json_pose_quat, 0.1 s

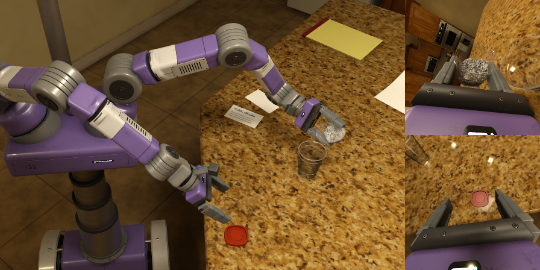R 358 422 133, 9 70 -71, 99 -13 0, 94. L 157 794 161, 79 60 -13, 10 -33 -94, 64. Camera 1093 257 1111, -71 10 -70, 12 99 2
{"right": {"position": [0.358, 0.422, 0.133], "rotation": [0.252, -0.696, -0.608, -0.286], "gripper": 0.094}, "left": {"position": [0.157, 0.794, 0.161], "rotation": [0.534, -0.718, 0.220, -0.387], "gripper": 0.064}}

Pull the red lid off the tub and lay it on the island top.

{"left": {"position": [0.157, 0.790, 0.162], "rotation": [0.583, -0.681, 0.266, -0.354], "gripper": 0.054}}
